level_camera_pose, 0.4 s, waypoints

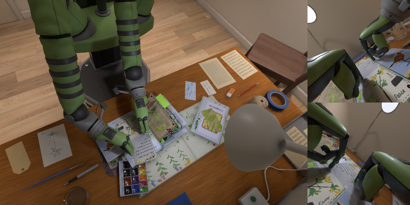R -26 700 161, 42 86 -28, 77 -50 -40, 0, tips 22 48 91, 15 42 143, 7 34 81. L 24 704 245, 17 86 -48, -25 51 82, 0, tips 22 -48 92, 15 -42 144, 7 -34 81. Camera 734, 9 87 48, 100 -10 0
R493675290542586472577450460000t500500500i500500500m500500500 L506676311517586452475551582000t500500500i500500500m500500500

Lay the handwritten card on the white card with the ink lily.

R494675290542586472577450460000i499500500 L506676309518586452475551582000i499498501
